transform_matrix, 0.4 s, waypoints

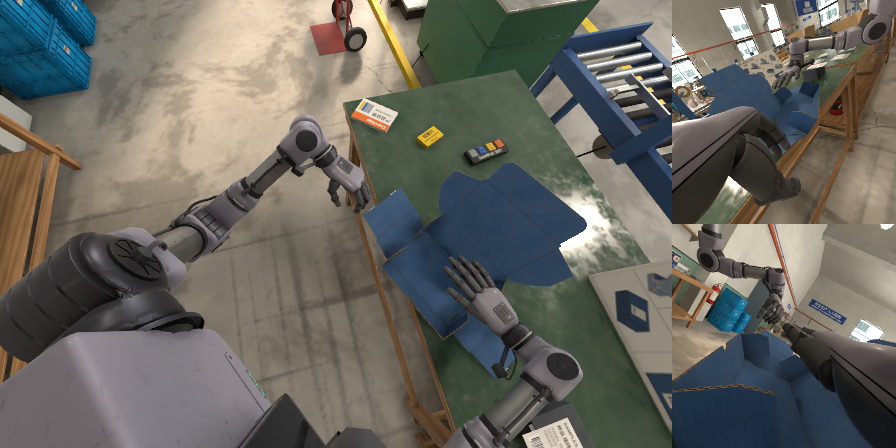R 478 -117 893, 4 56 -83, 20 81 56, 29, tips 56 104 74, 30 143 97, 5 153 102, -20 144 97, -44 122 85. L 428 246 949, -18 -26 -95, -45 88 -16, 40, tips 15 -20 124, 23 -74 125, 5 -75 125, -13 -75 122, -34 -76 109. Base. Camera 198 41 1597, 25 27 -93, 73 -68 0
right matrix: -0.979 0.199 0.039 0.478 0.186 0.806 0.562 -0.117 0.080 0.558 -0.826 0.893; gripper: 0.029; thumb: 0.056 0.104 0.074; index: 0.030 0.143 0.097; middle: 0.005 0.153 0.102; ring: -0.020 0.144 0.097; little: -0.044 0.122 0.085
left matrix: -0.875 -0.451 -0.175 0.428 -0.400 0.878 -0.263 0.246 0.272 -0.160 -0.949 0.949; gripper: 0.040; thumb: 0.015 -0.020 0.124; index: 0.023 -0.074 0.125; middle: 0.005 -0.075 0.125; ring: -0.013 -0.075 0.122; little: -0.034 -0.076 0.109
base: 0.000 0.000 0.000

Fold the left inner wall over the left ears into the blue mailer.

right matrix: -0.979 0.201 0.025 0.479 0.180 0.808 0.561 -0.117 0.092 0.554 -0.827 0.894; gripper: 0.028; ring: -0.021 0.144 0.097
left matrix: -0.875 -0.450 -0.177 0.429 -0.397 0.878 -0.267 0.245 0.276 -0.163 -0.947 0.950; gripper: 0.069; thumb: 0.015 -0.005 0.124; index: 0.024 -0.089 0.125; middle: 0.005 -0.089 0.125; ring: -0.015 -0.089 0.122; little: -0.036 -0.087 0.109
